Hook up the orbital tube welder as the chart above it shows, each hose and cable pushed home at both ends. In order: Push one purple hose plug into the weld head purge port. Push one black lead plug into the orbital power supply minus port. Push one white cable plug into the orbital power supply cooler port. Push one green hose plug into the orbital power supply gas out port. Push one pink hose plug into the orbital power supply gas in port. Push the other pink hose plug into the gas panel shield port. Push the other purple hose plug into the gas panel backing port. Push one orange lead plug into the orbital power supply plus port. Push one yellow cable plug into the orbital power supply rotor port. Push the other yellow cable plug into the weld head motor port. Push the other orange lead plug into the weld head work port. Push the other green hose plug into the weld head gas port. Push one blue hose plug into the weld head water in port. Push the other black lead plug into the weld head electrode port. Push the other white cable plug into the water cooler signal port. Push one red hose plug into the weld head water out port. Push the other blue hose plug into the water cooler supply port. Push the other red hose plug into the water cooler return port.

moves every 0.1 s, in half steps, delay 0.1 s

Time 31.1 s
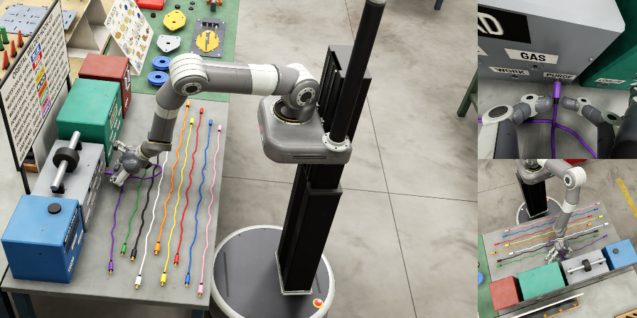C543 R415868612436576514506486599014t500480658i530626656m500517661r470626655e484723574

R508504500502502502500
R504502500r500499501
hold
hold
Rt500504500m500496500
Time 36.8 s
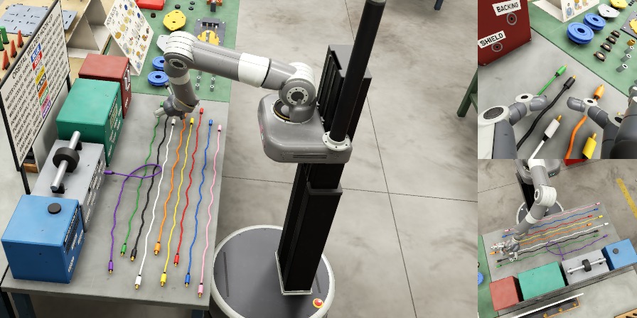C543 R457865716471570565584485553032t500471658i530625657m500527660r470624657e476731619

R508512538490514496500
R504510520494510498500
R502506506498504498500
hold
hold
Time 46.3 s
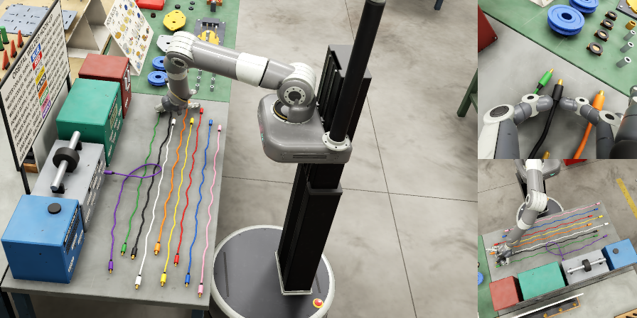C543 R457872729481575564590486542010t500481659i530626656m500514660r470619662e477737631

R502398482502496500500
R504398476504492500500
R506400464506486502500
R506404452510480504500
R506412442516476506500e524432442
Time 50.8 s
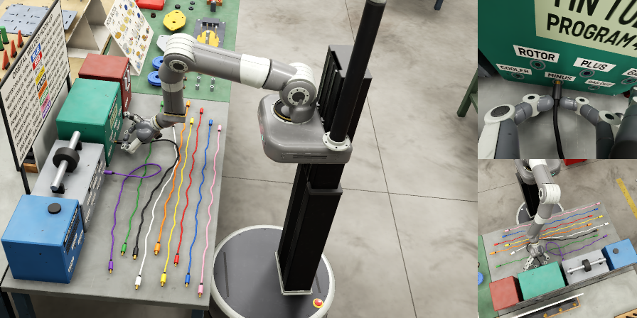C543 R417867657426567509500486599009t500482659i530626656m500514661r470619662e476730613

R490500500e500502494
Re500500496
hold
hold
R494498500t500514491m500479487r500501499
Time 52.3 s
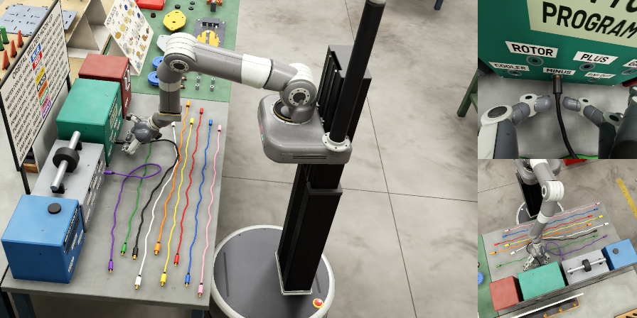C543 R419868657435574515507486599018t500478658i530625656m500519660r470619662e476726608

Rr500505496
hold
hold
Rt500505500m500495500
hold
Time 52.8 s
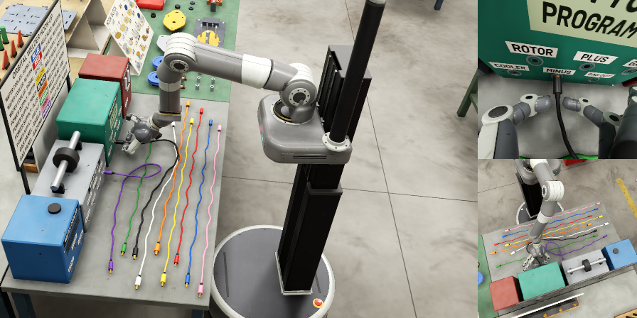C543 R419868657435575515507486599017t500479658i530625657m500519660r470625657e476726608

Rm500495500
Rt500504500m500495500
Rt500503500m500495500
Rt500504500m500495500
Rt500504500m500495500
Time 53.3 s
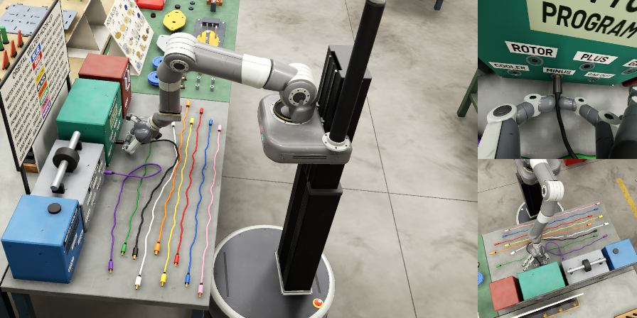C543 R419868657435575515507486599004t500485658i530625657m500512660r470625657e476726608

Rt500504500m500494500
Rt500503498i500499501m500495497r500499501
Rt500510494i500494505m500484490r500495504
Rt500516489i500493506m500474482r500493506
Rt500518487i500492506m500471478r500493506
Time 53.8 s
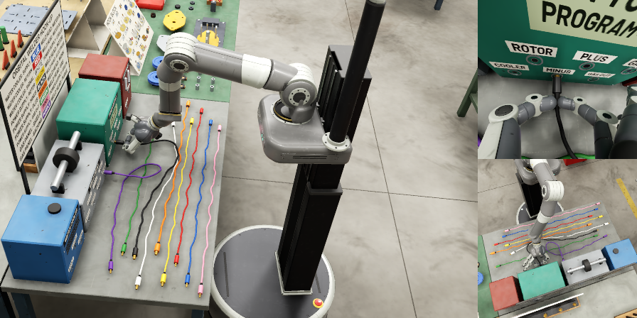C543 R419868657435575515507486599001t500486659i530622659m500511661r470622659e476726608

Ri500492506r500492506
Ri500492506r500492506
R496498500t500518487i500492505r500492506e500500492
R492496500i500492505r500492505
R486496498i500492505r500492505
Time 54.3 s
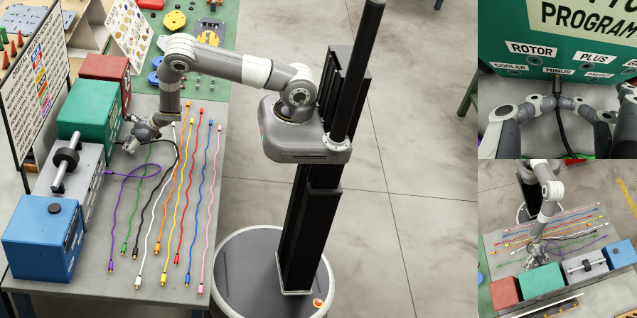C543 R419868657435575515507486599001t500486659i530610668m500511662r470611668e476726607

R480496498500500500500i500492505
R476496498i500492505r500494503
R472496498i500492504r500495503
R474500500
R470498500r500496502
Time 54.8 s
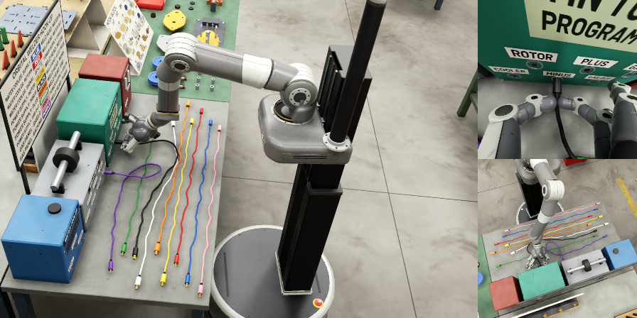C543 R418867657436575516508486599001t500487659i530598675m500511661r470601674e476726607

R468498500i500497501r500498501
hold
Rm500471479r500499500
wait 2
Rt500516489i500503499m500473481r500501499
R472496498t500505495i500513493m500488490r500511494
R478492498t500492499i500520488m500507498r500520488
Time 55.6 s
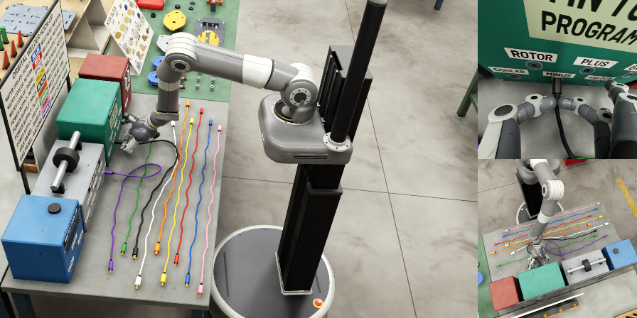C543 R417867657436575516508486599001t500486658i530596676m500511661r470598675e476726607

R488484498t500485501i500524484m500516499r500520486
R506458498t500483503i500519487m500518501r500516489e510464494
R528442502500502500500t500489501i500512491m500512501r500511492e516446490
R534446504502512504500t500496500m500504501
R536462510502524510500
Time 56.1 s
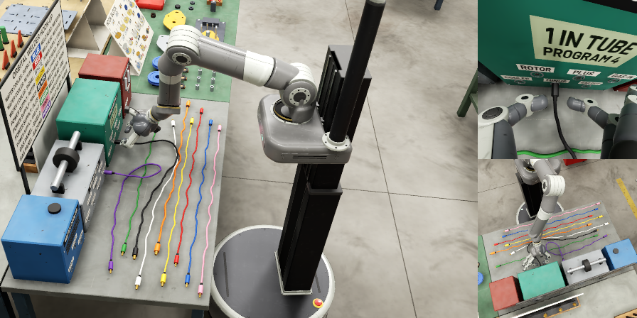C543 R419857657435574517509486599033t500471659i530624657m500527660r470624658e478718606

R536478512504528514500i500503497m500499500
R534488514508530516500
R536494518508532516500i500504496e498530440
R536496520508532514500
R538500522510532512500
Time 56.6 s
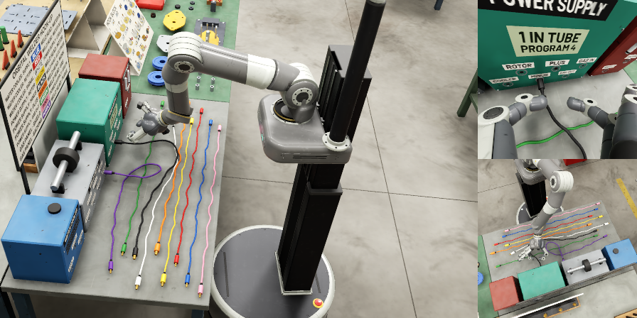C543 R429852661433564538537485591032t500471658i530622659m500527660r470624658e480717594

R538506526510532512500i500504496
R540508528510534510500
R542510530508536506500
R542514532504536502500
R542516536502536500500
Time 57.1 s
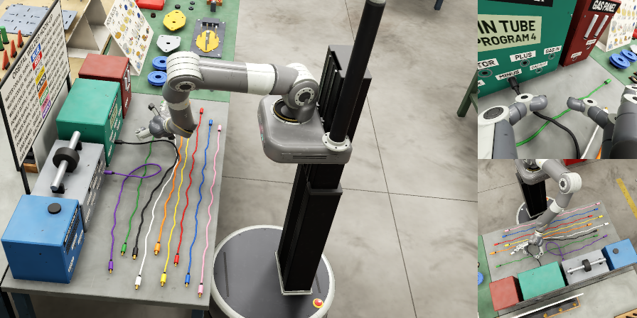C543 R440853669444556562565483574032t500471658i530622660m500527660r470624658e480726582

R542516538498536498500
R540518536496534496500
R538520536492534496500
R538520538490534494500
R536520540488532494500
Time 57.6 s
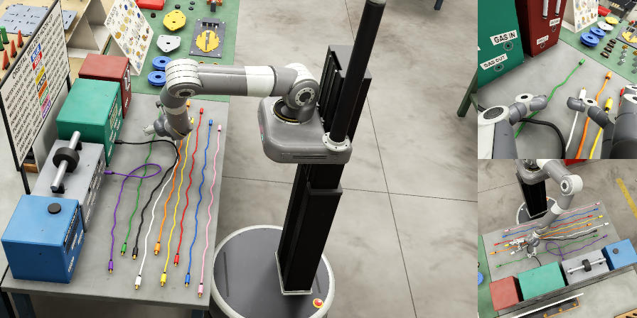C543 R451858680468560574585484550032t500471658i530622660m500527660r470624658e480731580

R536520536486532494500
R532520534484532494500e496520502
R528522532482530496500e496534494
R524520526484526498500e504560462
R518518518488522498500e512586442
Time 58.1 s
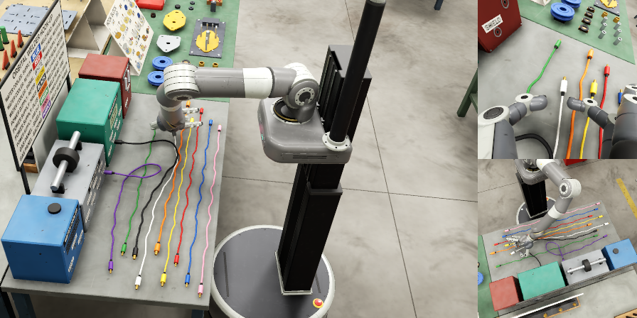C543 R461865690492571570596486525032t500471658i530622660m500527660r470624658e478736582

R510512510492516498500e514580448
R504508506496508500500
R504506504498504500500
hold
Re504514492
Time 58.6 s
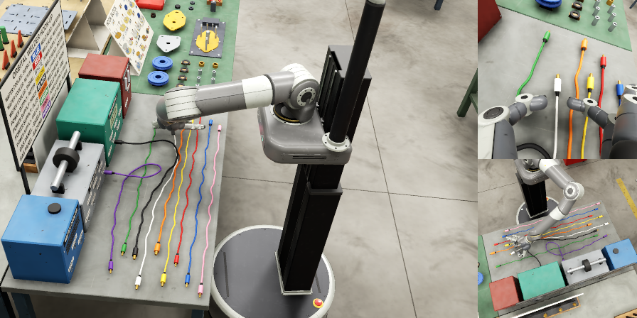C543 R463868692500575566598486516032t500471658i530622660m500527660r470624658e480750574

R500500500
hold
R500502502t500504499i500503497m500496500
R500504508t500505499m500495500
R500508518m500495500
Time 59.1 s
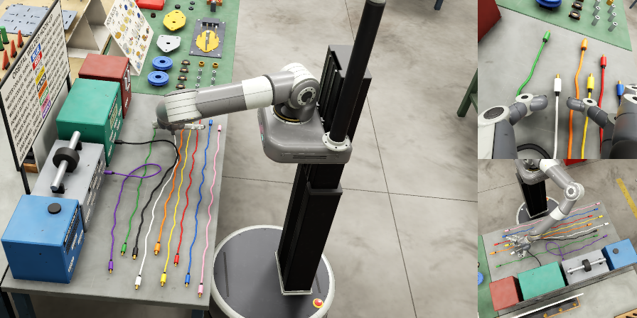C543 R463868692500575566598486516029t500473658i530622660m500525660r470624658e481752573

R502514524502498500500t500504500m500495500
R502518524m500495500
R498522520500498500500t500503500m500495500
R498524516t500503500m500495500
R500520510t500504500m500495500
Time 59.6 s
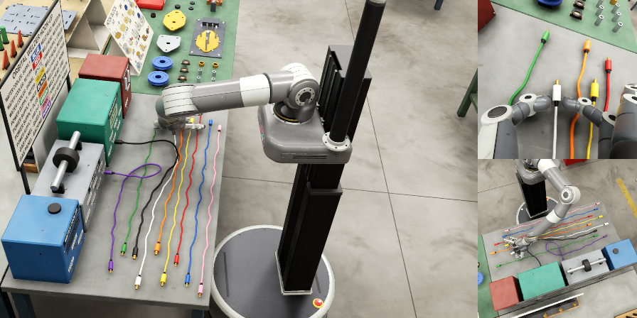C543 R463873698499574567598486517016t500477658i530621660m500517660r470624658e478753581

R500514502t500504500m500495500
R502510500t500503500m500495500
Rt500501499i500503497m500496498
Rt500507496i500500499m500486491r500498502
Rt500513493i500497503m500477484r500494505
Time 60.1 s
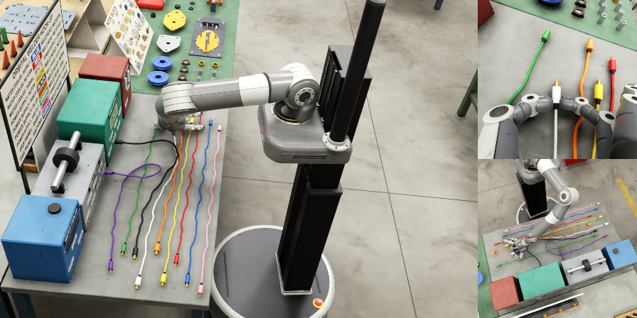C543 R462874699499574567598486517009t500481657i530620661m500513660r470624658e477753584

Rt500515492i500494505m500475483r500490508
Rt500516492i500494505m500474483r500491507
Ri500493505m500473482r500492506
Ri500494504r500492506
Ri500496503r500492506
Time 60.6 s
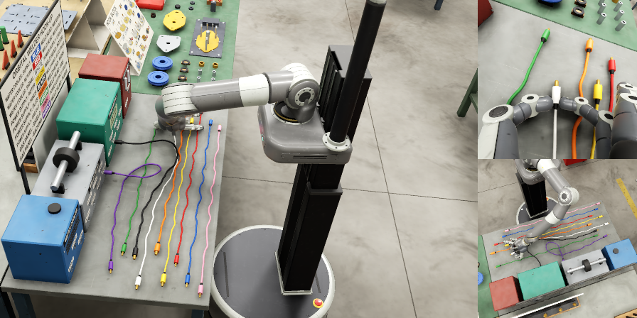C543 R463874699499575567598486517008t500481657i530611668m500513660r470618663e477754583

Ri500495503
hold
Ri500498501r500492506
Rt500517491i500497501
hold
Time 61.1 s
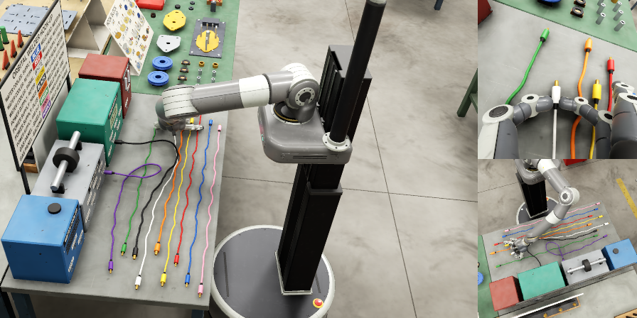C543 R463874699500575567597485517008t500481657i530605672m500512660r470616665e477755582

Ri500496502r500492506
Ri500494503
Ri500508495r500507494
Ri500516490r500512490
hold
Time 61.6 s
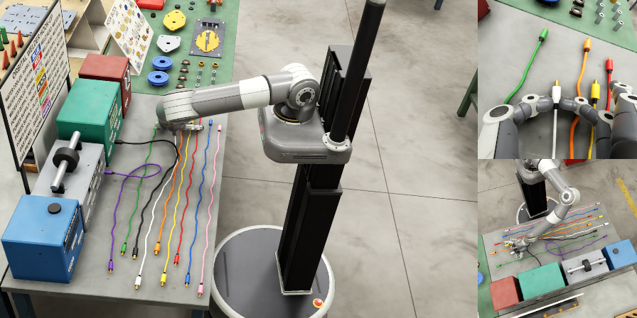C543 R464874699501574567597484517008t500481657i530604672m500513661r470615665e478757580

Ri500515489m500473480r500512489
Ri500511491r500504496
Ri500509492r500499500
hold
hold
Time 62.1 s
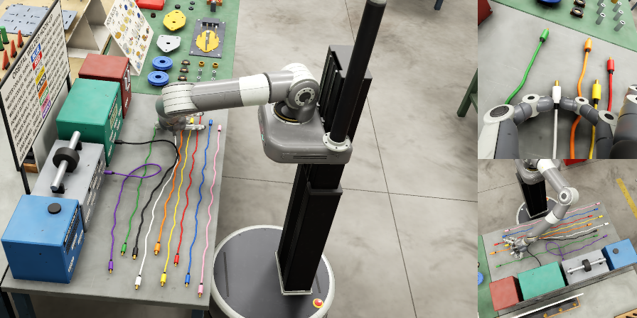C543 R463874699499574567598486517008t500482657i530624657m500513661r470622659e477753584

hold
hold
R498492498
R498472498
R500438498
R500412492
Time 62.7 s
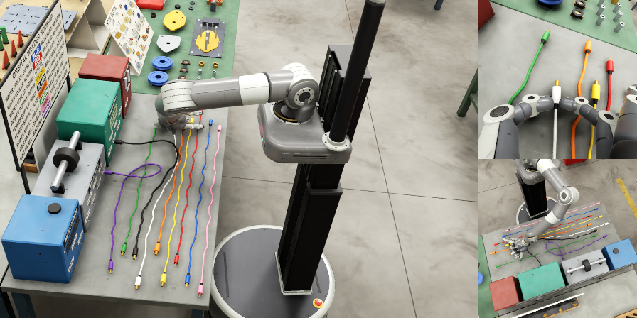C543 R463872699499575567597486517008t500482658i530625657m500513661r470619662e477750583

R498398484500496500500
R498398480502492500500
R500414480506490500500
R500434478508486500500
R498440474508484500500e526410516
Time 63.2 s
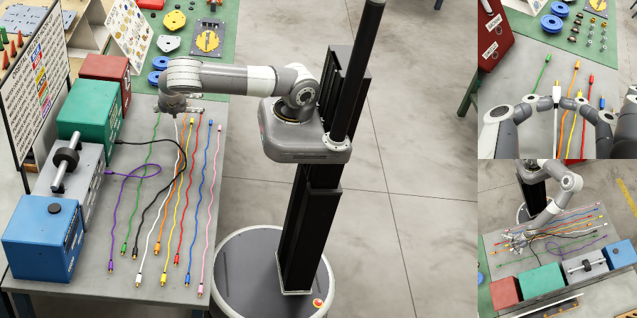C543 R462846694495573568596486522008t500482658i530625657m500513661r470619662e481725579

R496436470512480500500e534422496
R492430452516474502500e542416496
R492436442516470504500e544424492
R490450440516466506500e540444486
R486464438514466506500e530458496
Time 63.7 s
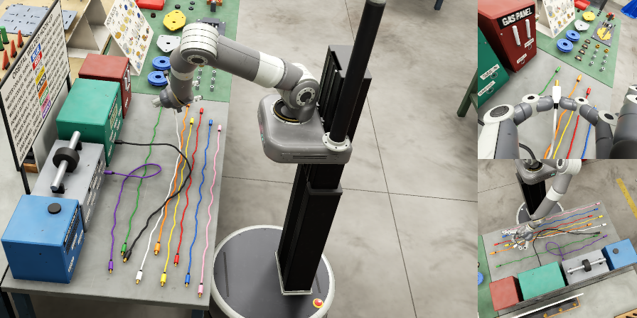C543 R460828683478565573589484542008t500482658i530625657m500513661r470619662e492700582

R482478434512466504500e522470498
R480492434508464504500e512486496
R478506432504462504500
R476518432500462502500
R472530436498464498500
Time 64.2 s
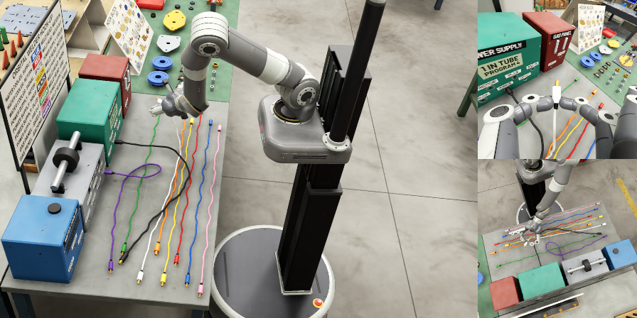C543 R454822665451557566571482568008t500482658i530625657m500513661r470619662e497693580

R466542442496464494500
R464550446492464492500
R462560450490466490500
R458566456490466488500
R452572462490466484500
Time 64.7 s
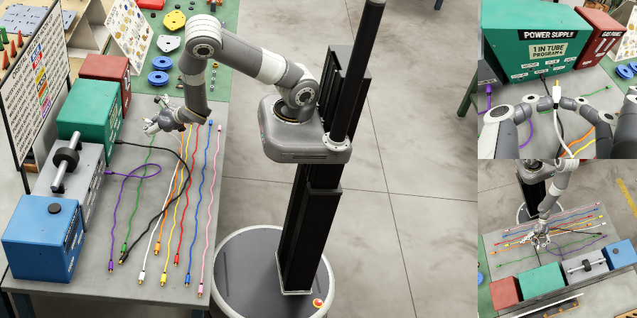C543 R445834648435562544543482588008t500482658i530625657m500513661r470619662e492698584

R450578468490466482500e466542542
R446584474492468482500e466550542
R442586480494470482500e466554548
R444578488496476486500e470556542
R448566496496486492500e474556528
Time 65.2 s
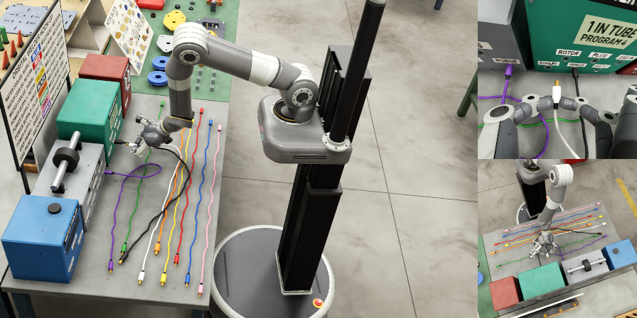C543 R430856638436574519512485598008t500482658i530625657m500513661r470619662e482711595

R458546498498494496500e482544516
R470526500e490528510
R484512500e496514504
Re498506502
R500500502
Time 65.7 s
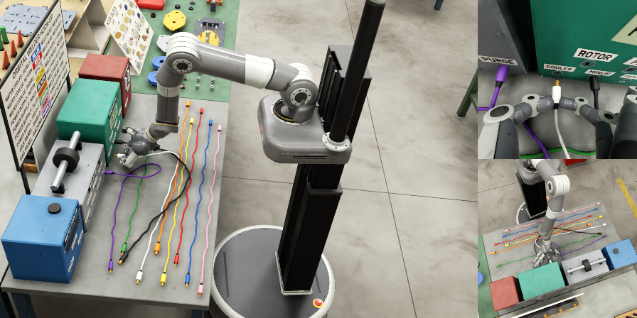C543 R420868637438577514505486599008t500482658i530625657m500513661r470619662e478721599

hold
hold
R500500500
R498498500
R492496500
R486496500
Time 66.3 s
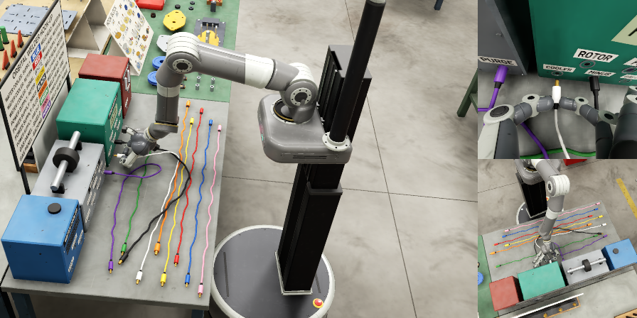C543 R419868637438577514505486599008t500482658i530625657m500513661r470619662e478721599

R486496500500502498500
R486498500
R488498500
R490500502
R488500500
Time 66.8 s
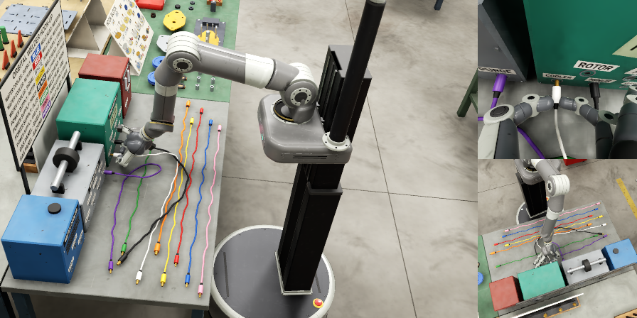C543 R416867637439578515505486599008t500482658i530625657m500513661r470619662e478720599

R488500500
R488498500
R488498500
R492500500
hold
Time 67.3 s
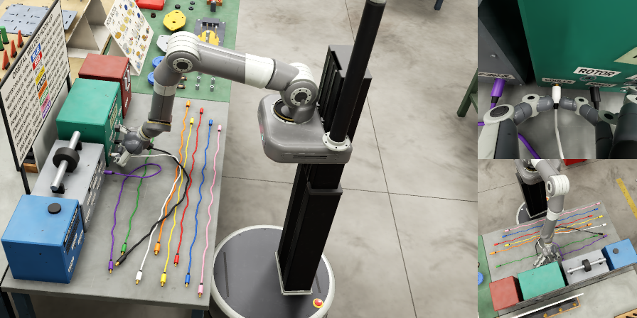C543 R414867637439578515505486599008t500482658i530625657m500513660r470619662e478721600

hold
R496500500t500511494m500481488r500503497
R498500500t500503499i500501500m500495498r500501499
R502500500t500499500m500501500r500501500
R506502500500500502500t500497500m500503500
R512504500500502504500t500496500m500504500e500506488
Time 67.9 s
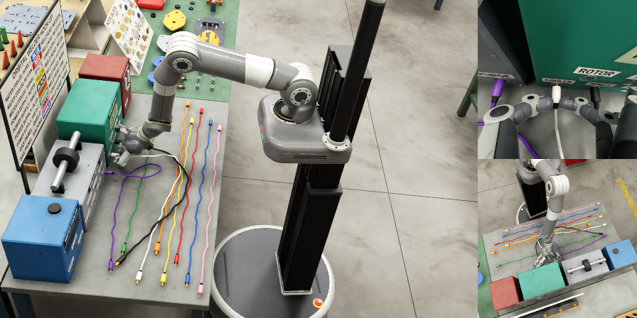C543 R414867637438577515505486599009t500481658i530625657m500514661r470617663e478721600

R518504500500502506500r500500501e498512488
R518504498500500506500t500499500m500503500r500502499e498508492
R514504498500500504500t500501500r500504497
R508502500t500502500m500501499r500505496
Rr500504496
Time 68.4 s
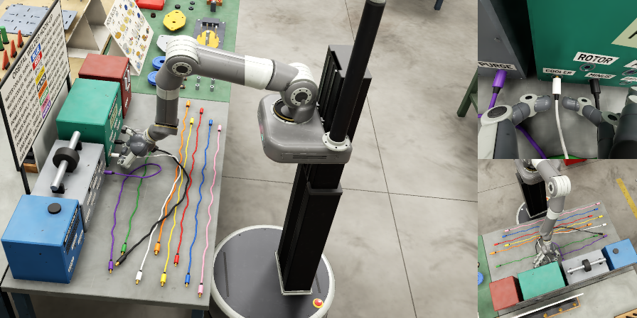C543 R418868637435575515507486599016t500478658i530625657m500518661r470621660e478723598

hold
Rr500502498
Rt500504500m500496500
Rt500505500m500495500
hold
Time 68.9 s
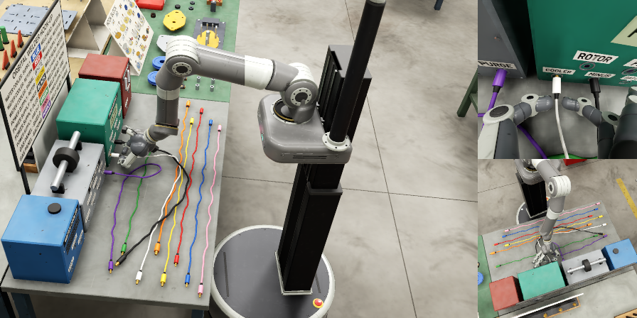C543 R418868637435575515507486599011t500481658i530625657m500516660r470625657e478723598

Rt500504500m500495500
Rt500504500m500495500
Rm500495500
Rt500504500m500496500
Rt500500499m500499500
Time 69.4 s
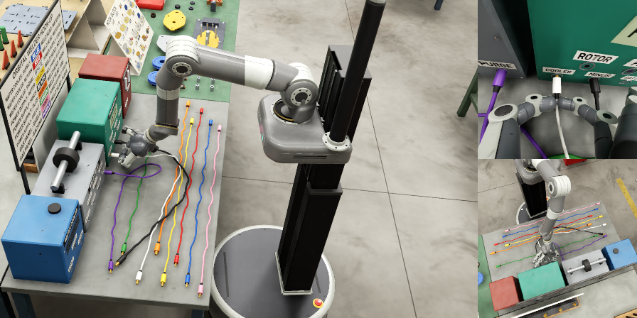C543 R418868637435575515507486599000t500486658i530625657m500510660r470625657e478723598

Rt500506496i500498502m500489494r500497503
Rt500513491i500494505m500479486r500493506
Rt500517488i500492507m500473479r500493506
Ri500492506r500492506
Rt500517488i500492506r500492506
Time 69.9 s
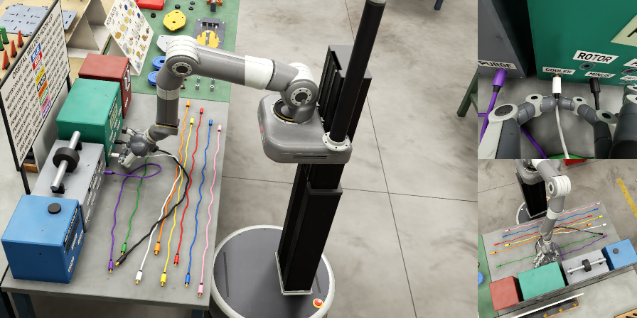C543 R418868637435575515507486599000t500487658i530619662m500510661r470619662e478723598

Ri500492506r500492506
Ri500492505m500472479r500492505
R498498500i500492505r500492505
R498496500i500493504r500492505
R494496500i500492504r500492505
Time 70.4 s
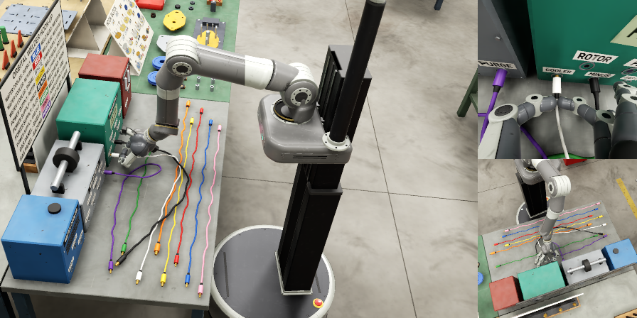C543 R418868637435575515507486599000t500487658i530607671m500510661r470606671e478723598

R490496500
R484496500t500518488i500494503
R478496500i500494503
R474496498
R470496498
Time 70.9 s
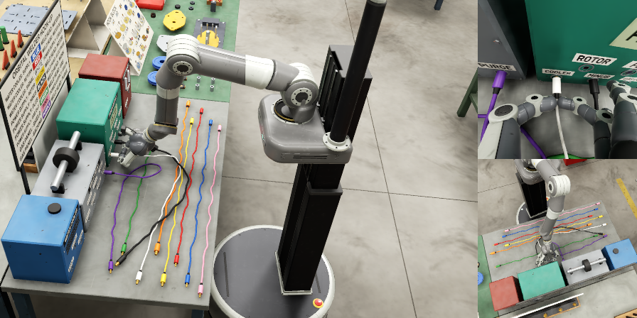C543 R417867637436575515507486599000t500487658i530597675m500510661r470600675e478722598

R472498498
R470496500
hold
hold
hold
Rt500515490i500502499m500475482r500502498
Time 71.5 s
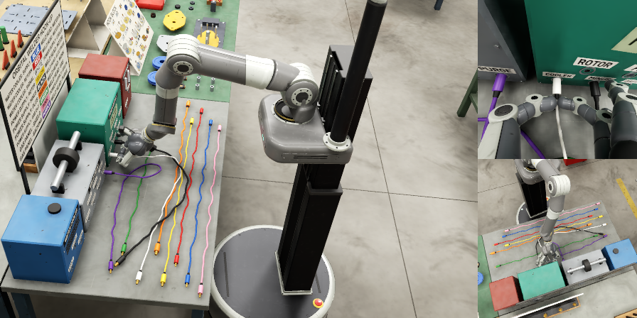C543 R416867637436576515507486599000t500487658i530595676m500510661r470600675e478722598

R474496500t500503495i500514492m500491491r500512493
R480492500t500490499i500520488m500510498r500516490
R490484500t500485501i500521487m500517500r500516489
R512460502t500483503i500518487m500520502r500511492
R530440506500502502500t500490502m500511502r500511491e520444494
R532444516502514506500
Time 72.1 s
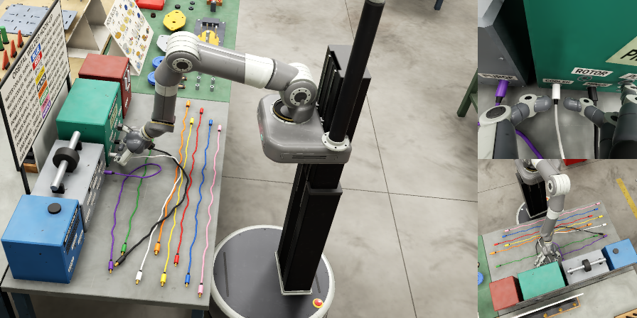C543 R415863637435575515507486599025t500475658i530619662m500523659r470617663e479718599

R530464524504524510500t500499500
R528478532504530514500m500499500
R530488540506532516500
R530494548510532516500
R526496552510532514500e498536454
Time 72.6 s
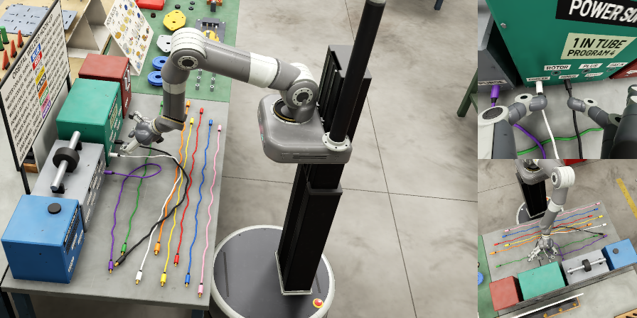C543 R424853645433567531529485594033t500471658i530624657m500527660r470625657e482713591

R528500558510534512500
R528502566510536512500
R528508574508536508500
R526510580506536506500
R526512586504536504500
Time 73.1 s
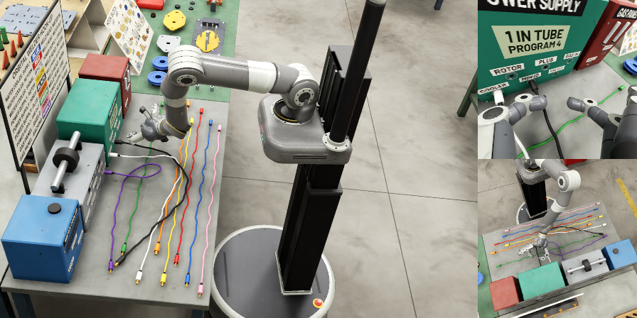C543 R431853663441557557559483579032t500471658i530624657m500527660r470625657e481723584

R528514592502536500500
R526516594498536498500
R522518594496536496500
R524518598492536494500e488532528
R522518594490534494500e488534534
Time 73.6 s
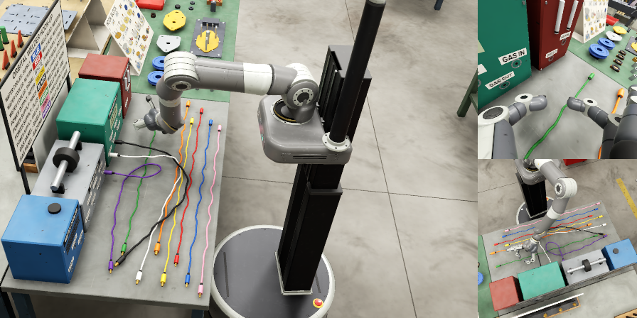C543 R439857688463557573582483555032t500471658i530624657m500527660r470625657e477732590

R520518588488530496500e490540526
R518518582488528496500e492560510
R514516568488524496500
R506512554488520498500e506608460
R504510546488518498500e506598480
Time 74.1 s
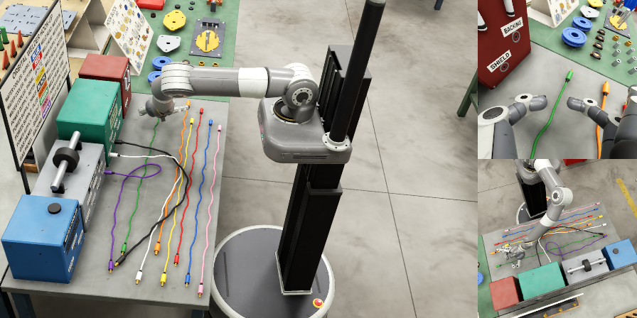C543 R445862712487566574594484531032t500471658i530624657m500527660r470625657e475746595

R508512546490520498500e502566518
R512516552488522500500e500552538
R510516546490520500500e502546538
R506514526494514500500
R502508512498508500500
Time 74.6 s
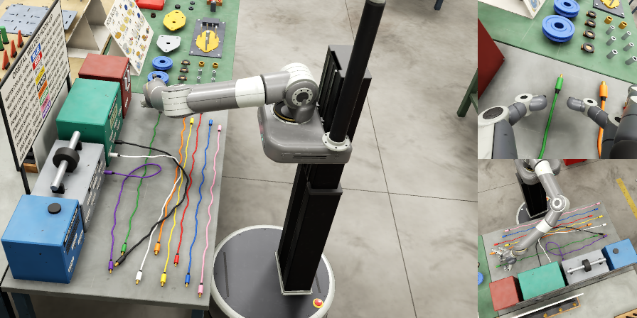C543 R447866725501574567598486514032t500471658i530624657m500527660r470625657e476766598

hold
hold
R500500500
hold
R500502504t500505500m500495500
R500506512
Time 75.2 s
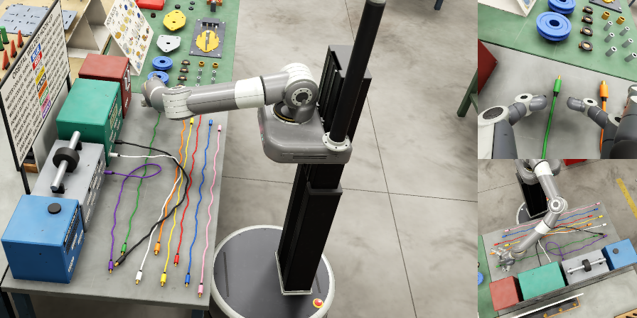C543 R447868727503575567598486511032t500471658i530624657m500527660r470625657e476769600

R500510518500502500500t500505500m500495500
R500516522500504500500t500504500m500495500
R502520522500504500500m500495500
R502522520500504500500t500503500m500495500
R500522514t500504499m500495500
